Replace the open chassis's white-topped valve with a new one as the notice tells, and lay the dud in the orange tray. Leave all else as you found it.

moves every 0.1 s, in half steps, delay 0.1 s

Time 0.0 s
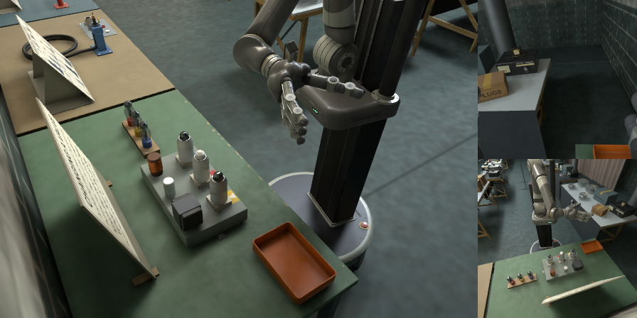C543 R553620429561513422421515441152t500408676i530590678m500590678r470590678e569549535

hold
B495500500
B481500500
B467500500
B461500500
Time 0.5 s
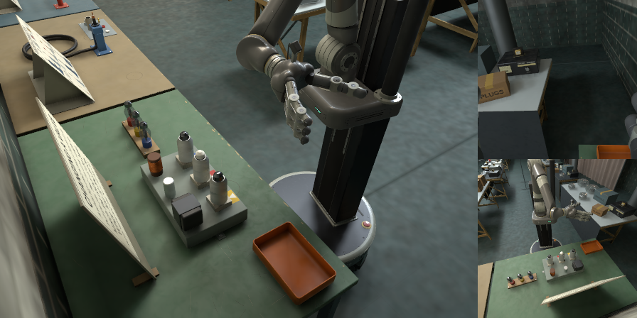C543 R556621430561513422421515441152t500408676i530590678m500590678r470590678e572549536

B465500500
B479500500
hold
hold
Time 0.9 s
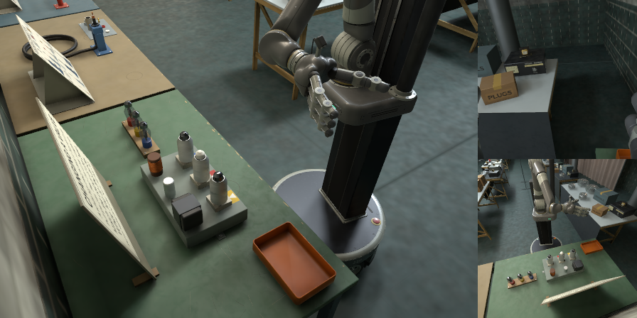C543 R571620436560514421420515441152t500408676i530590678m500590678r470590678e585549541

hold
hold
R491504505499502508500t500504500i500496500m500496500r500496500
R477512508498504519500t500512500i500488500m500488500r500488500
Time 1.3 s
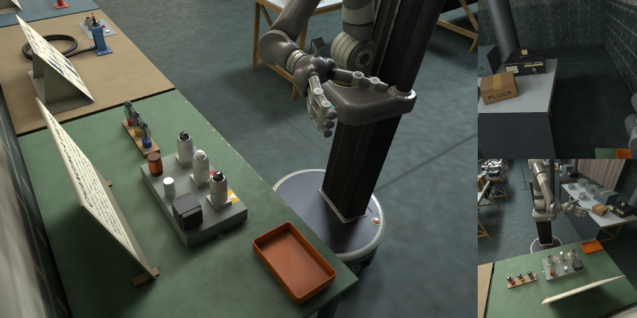C543 R570620436560514421420514441152t500408676i530590678m500590678r470590678e585549541

R466516514498504530500
R458520517497504538500t500510499i500489499m500489499r500489499
R450526520498504545500t500508499i500490499m500490499r500490499
R445528522498502549500t500507500i500489500m500489500r500489500
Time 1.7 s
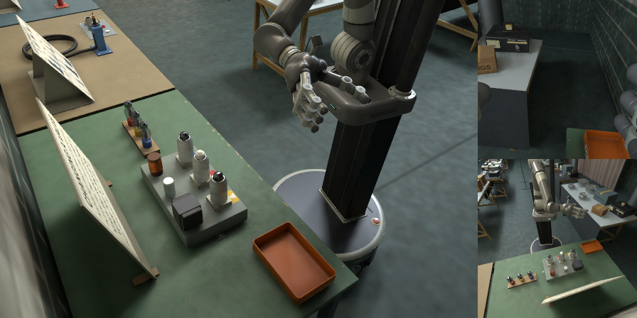C543 R561625439553526419418493444132t500420676i530576678m500576678r470576678e587548543

R444528524499500552500t500506500i500488500m500488500r500488500
R443528521502500551500t500507500i500487500m500487500r500487500
R443528521504498552500t500507500i500488500m500488500r500488500
R445530522504496552500t500508499i500488500m500488500r500488500
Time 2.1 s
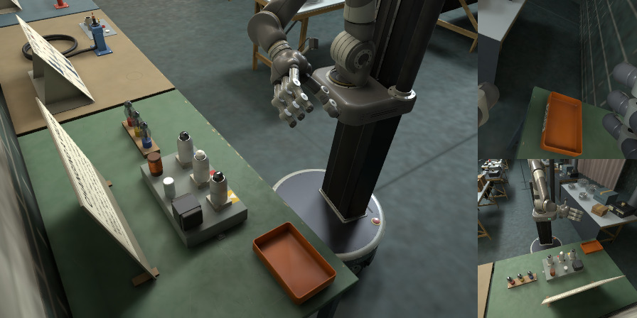C543 R550631443541542419425465444113t500427676i530564678m500564678r470564678e590548545

R445530522506494551500t500509499i500488500m500488500r500488500
R446528520509492550500t500510499i500488500m500488500r500488500
R446528520511492550500t500510500i500495500m500495500r500495500
R445530522512490549500t500511500i500495500m500495500r500495500
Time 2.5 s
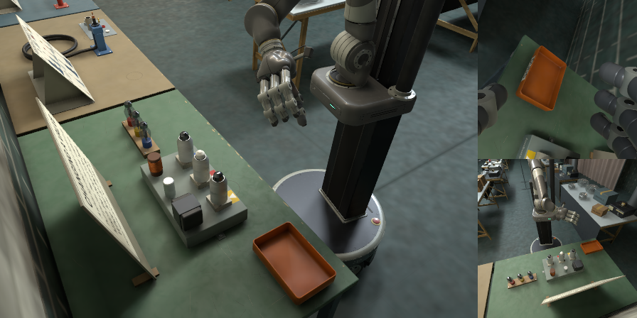C543 R535639448524560424450440437087t500437676i530548678m500548678r470548678e591548546

R445530522512488547500t500511500i500496500m500496500r500496500
R444530519514488548500t500511500
R444530519516486548500t500503500i500498500m500498500r500498500
R446530520519486547500t500512499i500492499m500492499r500492499
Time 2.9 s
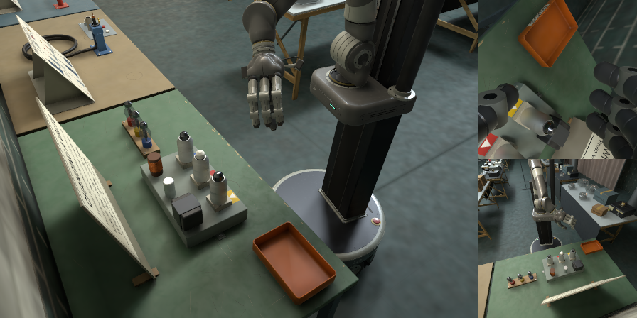C543 R522646453506573431481433428072t500449676i530544678m500544678r470544678e591548546

R444530519520484544500t500505500i500499500m500499500r500499500
R446530520523482543500t500511499i500495500m500495500r500495500
R446532520526482542500t500500501i500503501m500503501r500503501
R446532520526482542500i500503500m500503500r500503500
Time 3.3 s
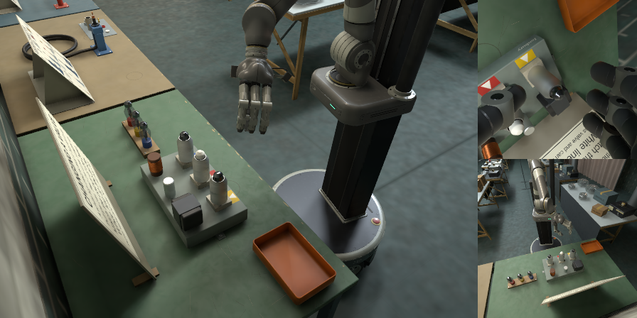C543 R509653458489582444513445418060t500457675i530540678m500540678r470540678e589548545

R446532518526482540500
R446532518530480537500t500498500
R446530518531480535500
R451530518528482532500
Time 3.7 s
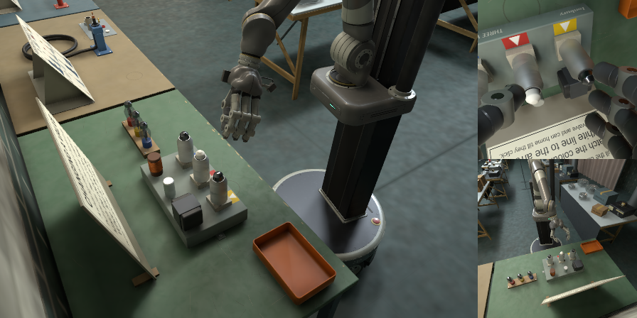C543 R498659462474586456536467413065t500455676i530543678m500543678r470543678e584549542

R458526517526486526500
R467520512522488520500
R475514507517492516500
R484510506511496509500
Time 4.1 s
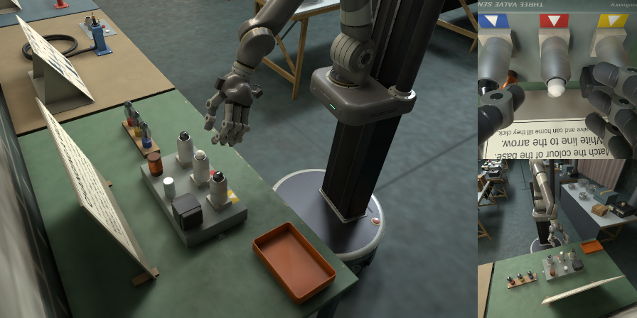C543 R487665466461587470553494415066t500454676i530544678m500544678r470544678e580550538

R494504504505498504500
hold
R500500500
hold
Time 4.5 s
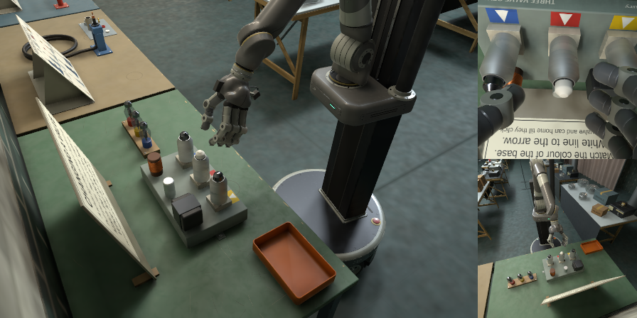C543 R485666466458587472554499416066t500454676i530544678m500544678r470544678e579551536

R501504498
R501514492
R501528483
R489544476502500501500
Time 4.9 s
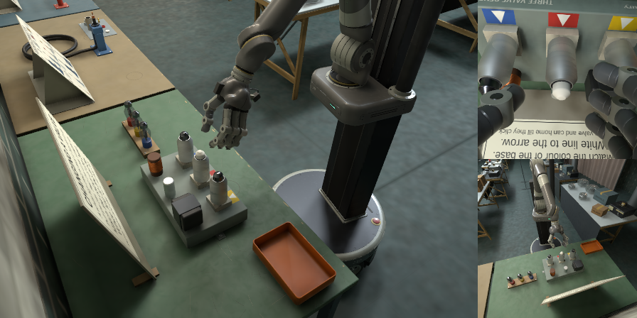C543 R485668465458587472554499416066t500454676i530544678m500544678r470544678e578551535

R476554474
R470558478
R470554483
R476544485
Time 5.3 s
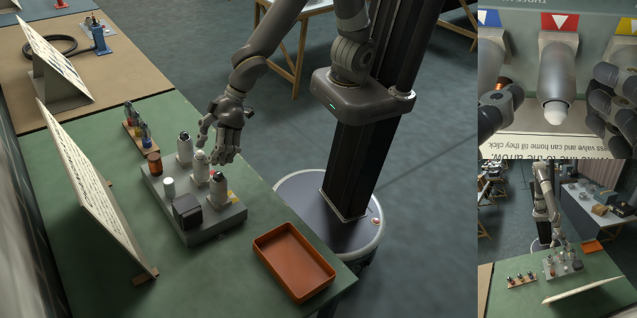C543 R480680460458587473554500416066t500454676i530544678m500544678r470544678e570556527

R483534488
R488524493
R492518494
R494510498
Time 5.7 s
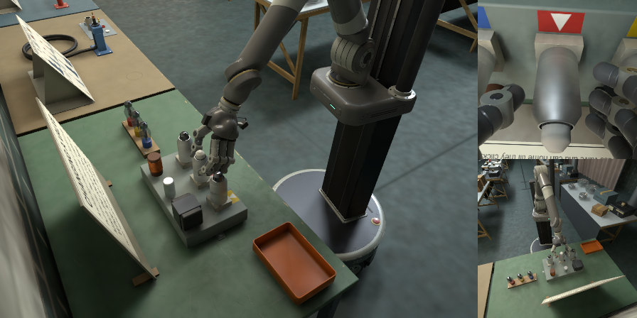C543 R477687458458587473554500416066t500454676i530544678m500544678r470544678e563560522

R498502499
hold
Rt500504500i500496500m500496500r500496500
Rt500505500i500495500m500495500r500495500
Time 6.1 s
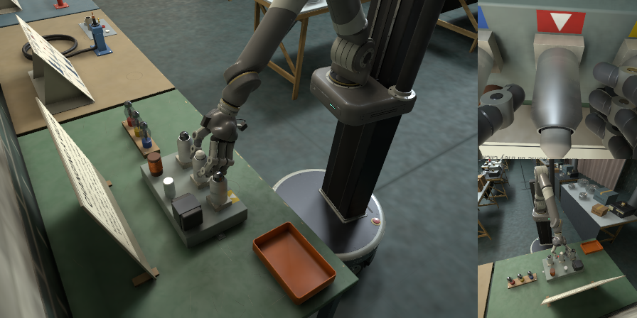C543 R476688457458587473554500416066t500454676i530543678m500543678r470543678e562561521

Rt500505500
Rt500505500i500495500m500495500r500495500
Rt500505500i500495500m500495500r500495500
Rt500505500i500495500m500495500r500495500
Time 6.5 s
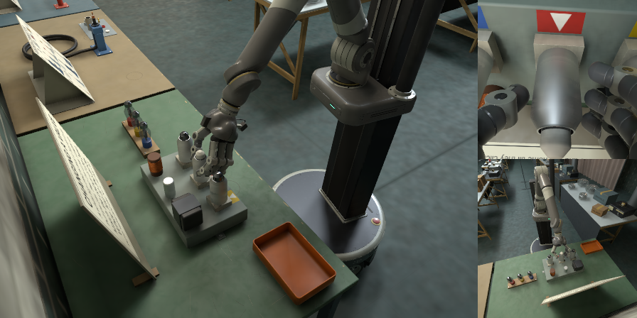C543 R476688457458587473554500416056t500459676i530538678m500538678r470538678e562561521

Rt500505500i500495500m500495500r500495500
Rt500505500i500495500m500495500r500495500
Rt500501500i500495500m500500501r500495500
Ri500495500m500501500r500495500
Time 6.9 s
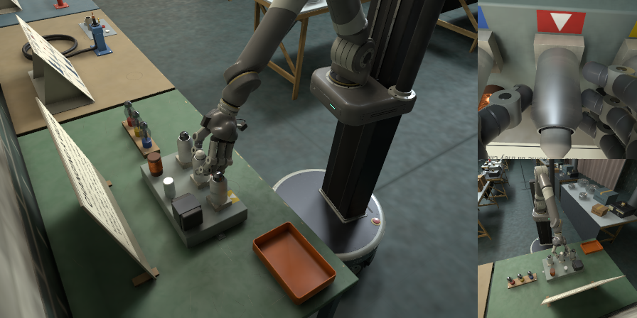C543 R476688457458587473554500416048t500463676i530532678m500534678r470532678e562561521

Ri500495500r500495500
Ri500495500r500495500
Ri500495500r500495500
Ri500495500m500499500r500495500
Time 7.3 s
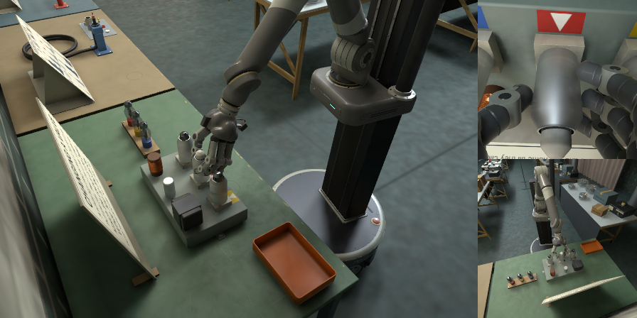C543 R476688457458587473554500416050t500463676i530527678m500536678r470527678e562561521

Ri500495500r500495500
Ri500495500r500495500
Ri500495500r500500501
Rt500505499i500499500m500498500r500498500
Rt500515496i500495498m500493498r500494498
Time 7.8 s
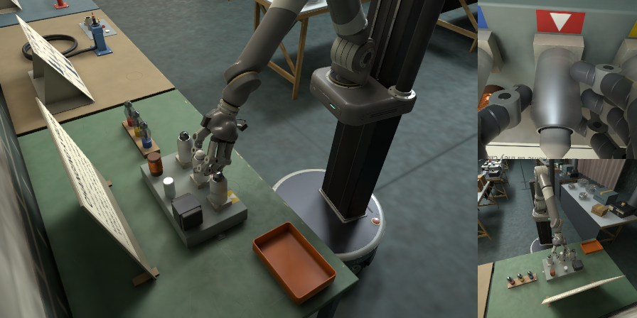C543 R476688457458587473554500416048t500463676i530521678m500535678r470522679e562561521

Rt500523493i500491496m500489497r500489496
Rt500518495i500492497m500491498r500491497
R500500500t500519495i500490497m500490498r500491497
Rt500521494i500488497m500489498r500490497
Rt500523493i500487496m500487497r500489496
Rt500524492r500488496
hold
R500496500m500487497
R500492500
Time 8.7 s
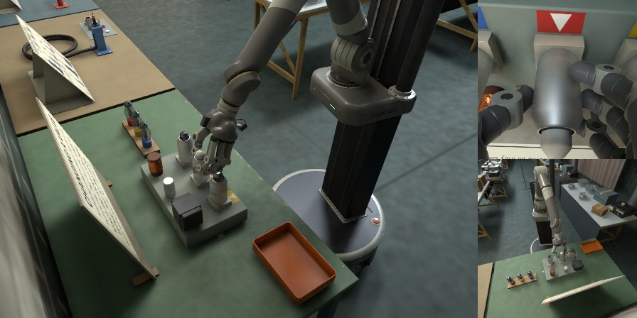C543 R476688457459587473554499416045t500465675i530521678m500533678r470520678e562561521

R500488500
R500482500
R500484500
R498480499
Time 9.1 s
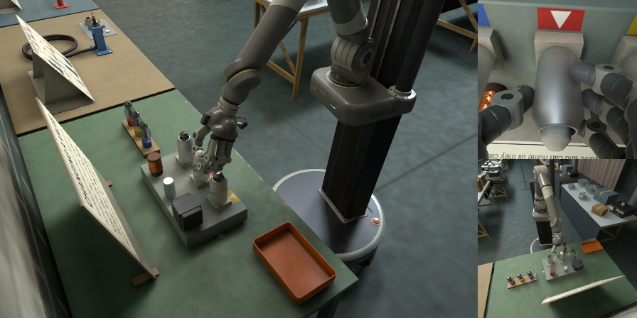C543 R476686457458587473554499416045t500466675i530521678m500534678r470520678e563560522

R500468500
R500456500t500523493i500486495m500486497
R500438500
R500422500
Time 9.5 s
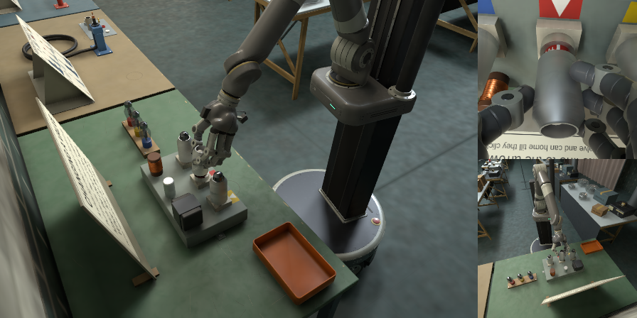C543 R476679457458587473554500416045t500466675i530521678m500534678r470520678e566558525

R499418502
R500426500
R500446500
R500466500
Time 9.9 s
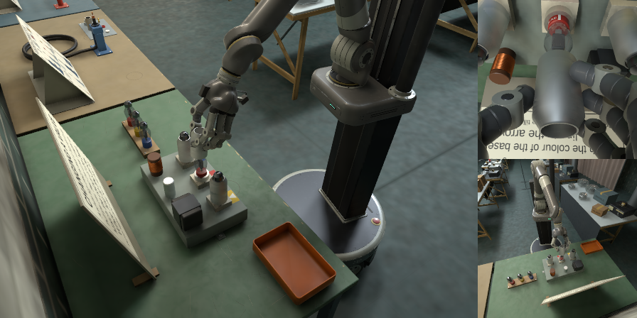C543 R476664457458586473554500416045t500466675i530521678m500534678r470520678e572554531

R498484499
hold
hold
hold
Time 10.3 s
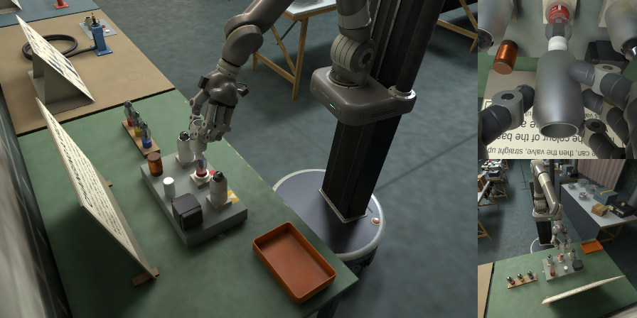C543 R476657457458587473554500416045t500466675i530521678m500534678r470520678e573553532

R519500512501500498500
R537500525501500494500
R558500538502500490500
R571510548503500488500
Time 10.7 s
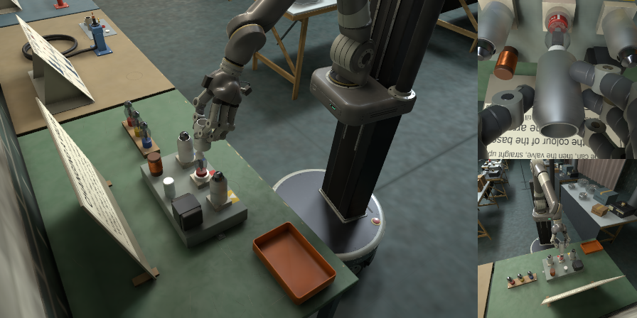C543 R479658459459587473554499416045t500466675i530521678m500534678r470520678e576552534

R573530549505500489500
R568552545504500491500
R551574533
R534590521
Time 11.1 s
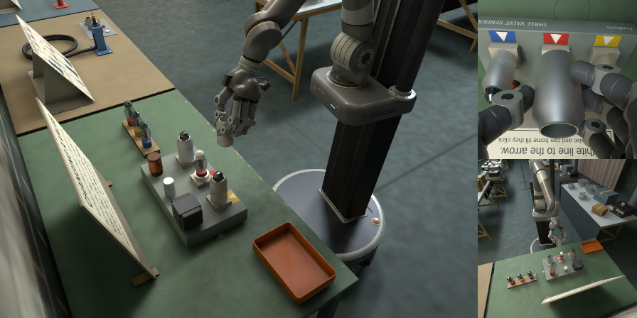C543 R496664470466591475554497416045t500466675i530521678m500534678r470520678e584549540

R520598513
R514600508
R508596506
R503592503
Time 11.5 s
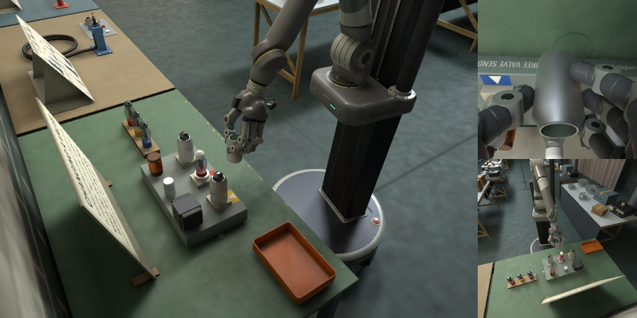C543 R501685473467591475554497416045t500466675i530521678m500534678r470520678e577552535

R500572500m500485496
R500550500
R502532501
R501522503t500517495i500490496m500488497r500492497
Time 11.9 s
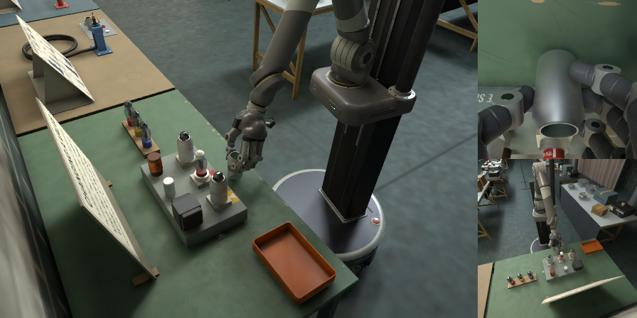C543 R502701473467591475554497416045t500466675i530521678m500534678r470520678e568557526

R500512500t500506499i500496499m500496499r500497499
Rt500499500i500501500m500501500r500501500
Rt500498500i500502500m500502500r500502500
Rt500497500i500504500m500503500r500503500
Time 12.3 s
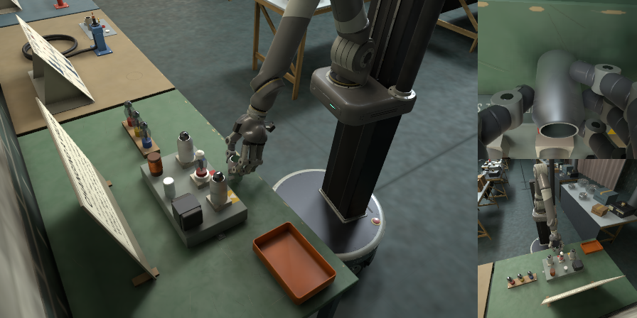C543 R502705474467591475554497416047t500465675i530521678m500535678r470520678e566558524

Rt500496500i500505500m500504500r500504500
Rt500487500i500523500m500511500r500523500
Ri500521500m500509500r500523500
Rt500493501i500516500m500505500r500517500
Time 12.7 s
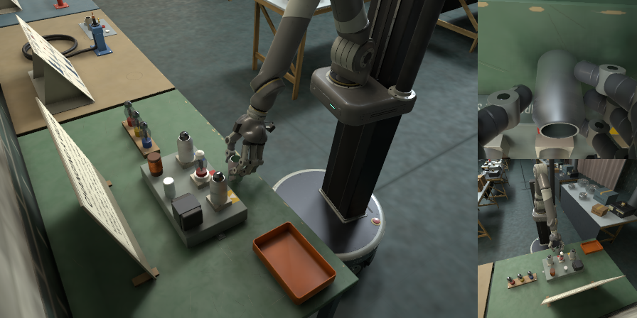C543 R502705474467591475554497416056t500460675i530528678m500540678r470527678e566558524

Rt500499501m500499500
Rt500501500i500501500
hold
hold
R493482497
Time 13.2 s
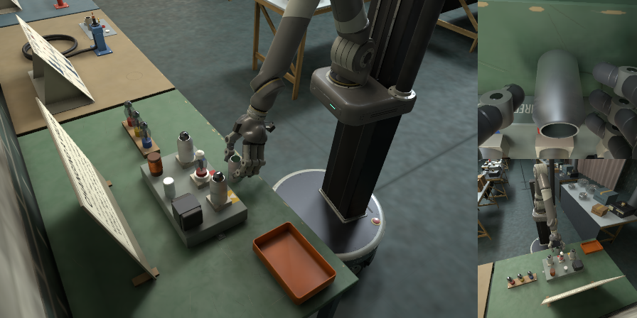C543 R502705474467591475554497416067t500454676i530543678m500544678r470544678e566558524

R484462491
R474438484
R469422480t500504500i500496500m500495500r500496500e525482528
R466414477501502503500t500505500i500495500r500495500e532484521
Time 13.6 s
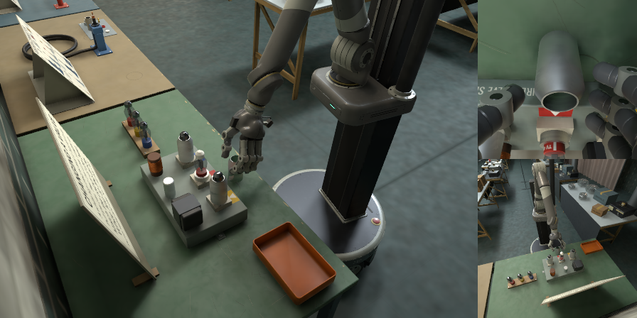C543 R498697472467591475554497416066t500454676i530543678m500544678r470544678e568556528

R467414475499502506500i500495500m500495500r500495500e532486516
R466416477501500507500t500505500i500496500m500496500r500496500
R468424479501500507500t500506499i500497499m500496499
R476442485499500506500t500502500i500498500m500498500
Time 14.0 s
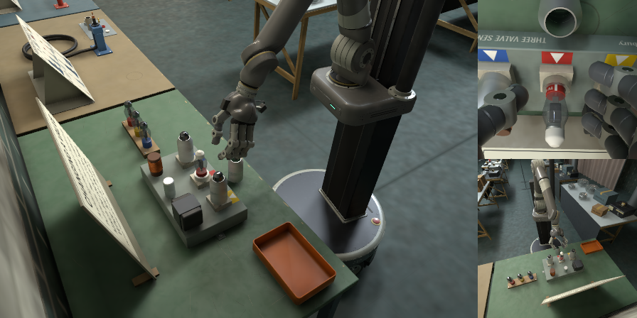C543 R491678467464590476554499416057t500458676i530539678m500539678r470539678e575553532

R484462491500500504500t500505499i500496499m500496499r500497499
R493482495t500499501i500500501m500501500r500499500
Rm500501500
R498500499i500501500
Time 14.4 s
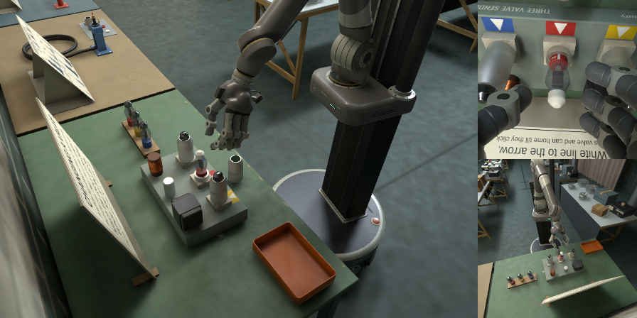C543 R487669464461589476553501415049t500462675i530536678m500535678r470536678e577552533

hold
R498502499
R490518493
R478536486
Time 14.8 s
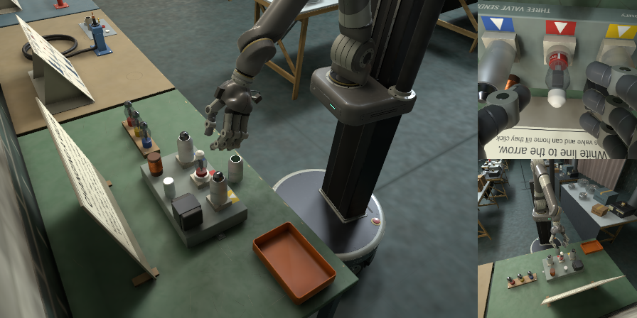C543 R487669464461589476553501415053t500460676i530536678m500537678r470537678e577552533

R468552479
R462560477
R467556481
R473546486
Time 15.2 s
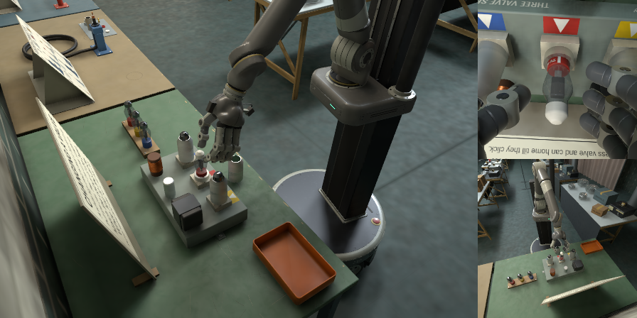C543 R482678461461589477553501415053t500460676i530536678m500537678r470537678e568557526

R482534490
R490524493
R494512498
hold
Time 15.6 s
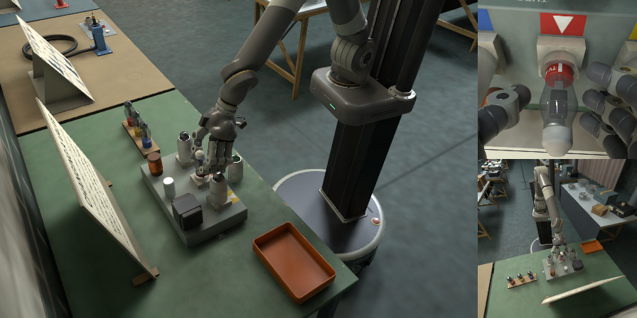C543 R476688457461589476553501415053t500460676i530536678m500537678r470537678e561562521

hold
R500500500t500505500i500496500m500496500r500496500
Rm500495500r500495500
Rt500506500i500495500r500495500
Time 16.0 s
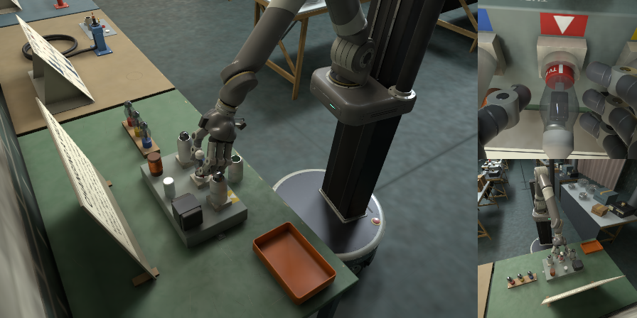C543 R476688458461589476553501415053t500460676i530536678m500537678r470537678e561562521

Rt500506500i500496500m500495500r500495500
Rt500506500i500496500m500495500r500495500
Rt500506500i500496500m500495500r500495500
Rt500506500i500496500m500495500r500495500
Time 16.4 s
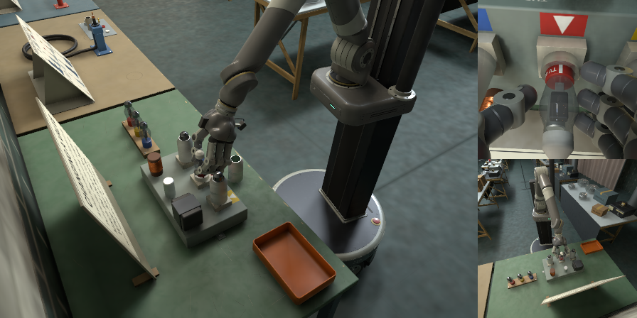C543 R476688457461589476553501415039t500468676i530531678m500530678r470530678e561562521

Rt500506500i500496500m500501500r500495500
Rt500501500i500496500m500501500r500495500
Ri500496500r500495500
Ri500496500r500495500
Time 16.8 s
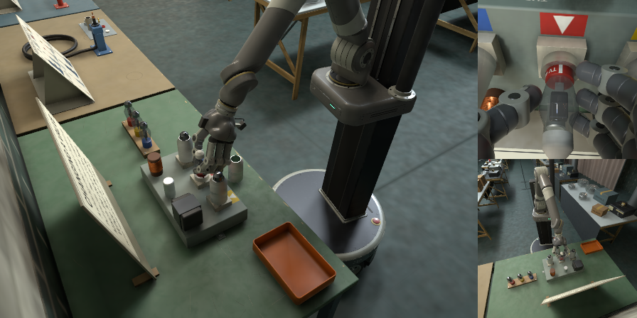C543 R476688457461589476553501415034t500472676i530527678m500530678r470525678e561562521

Ri500496500r500495500
Ri500496500r500495500
Ri500496500r500495500
Ri500496501r500495500
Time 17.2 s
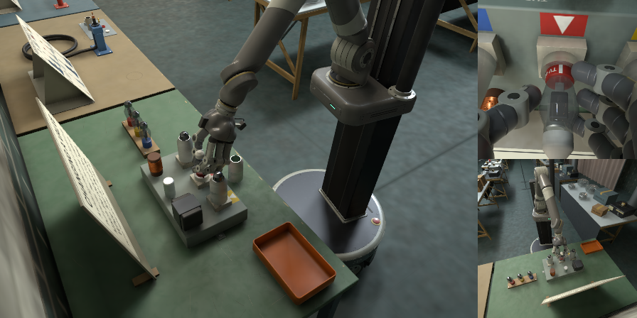C543 R476688458461589476553501415036t500471676i530522678m500530678r470519678e561562521

Ri500496501r500495500
Ri500495500r500495500
Ri500494500r500495500
Ri500494500r500494500
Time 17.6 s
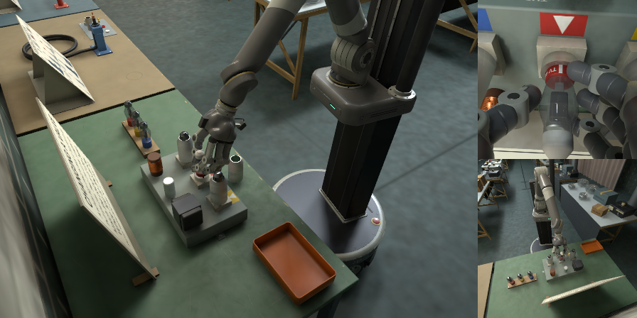C543 R476688457461589476553501415036t500471676i530518679m500530678r470514678e561562521

Ri500494500r500494500
Ri500494500
Rt500506498i500497499m500497499r500496498
Rt500517495i500493497m500491498r500491496
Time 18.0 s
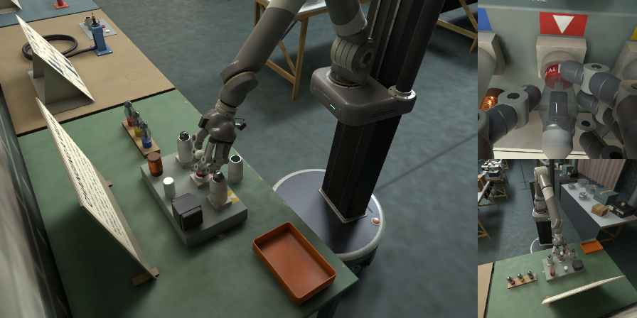C543 R476688457461589476553501416036t500471676i530511679m500530678r470511679e561562521

Rt500526489i500489494m500486496r500486493
Rt500522492i500491496m500488497r500489495
Rt500519493m500486497
Rt500520492i500498499m500483495r500491496
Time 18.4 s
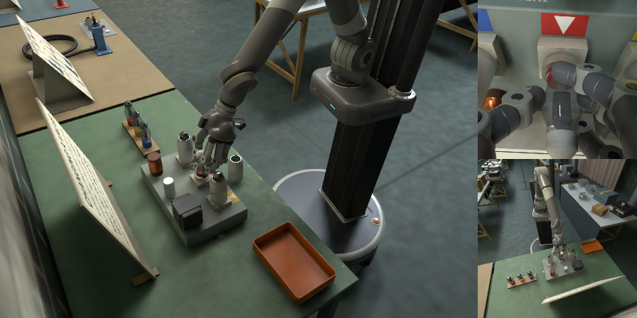C543 R476688458461589476553501415031t500476675i530503675m500530678r470506677e561562521

Rt500522491i500497499m500481495r500489496
Rt500525489i500496498m500479494r500488495
hold
R501494498
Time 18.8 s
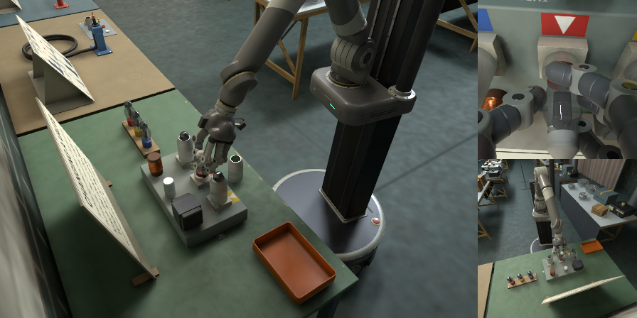C543 R475688458461589476553501415030t500477675i530497673m500531678r470505677e561562521

R501492498
R501488498
R501484498
R501482498
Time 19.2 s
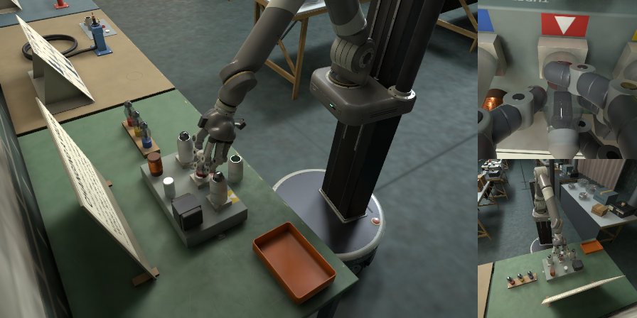C543 R476688458461589477553501415030t500477675i530496672m500531678r470504677e561562521

R502478496
R502474496m500477493r500491496
R502472496
R503472499
